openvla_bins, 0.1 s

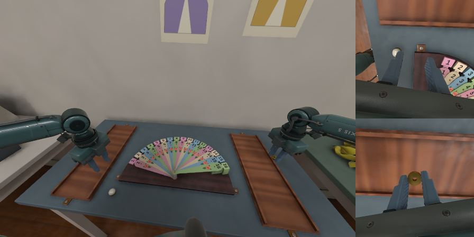R 428 166 522, 1 83 56, 16 55 -82, 22. L -302 179 469, 0 83 56, 31 -53 79, 38. Base. Camera 536, 0 -83 -56

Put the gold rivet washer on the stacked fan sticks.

109 129 127 128 128 128 0 128 128 128 128 128 128 87 128 128 128
